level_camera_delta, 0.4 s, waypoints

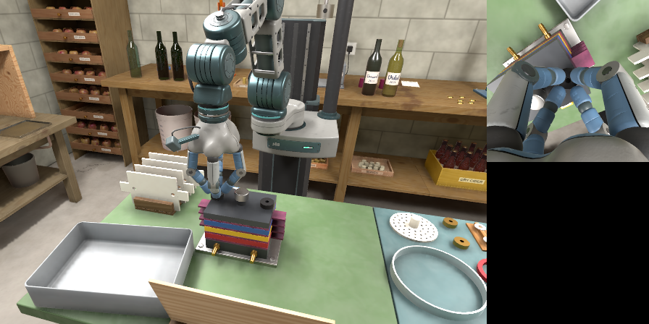R -56 361 553, 0 100 0, 1 0 100, 17, tips 0 -18 157, 18 0 158, 0 18 157, -18 0 157. Base. Camera 510, 0 48 88, 100 -1 0

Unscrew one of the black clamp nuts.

R500509500500465501501t500499500i500500500m500500500r500500500 B500500500
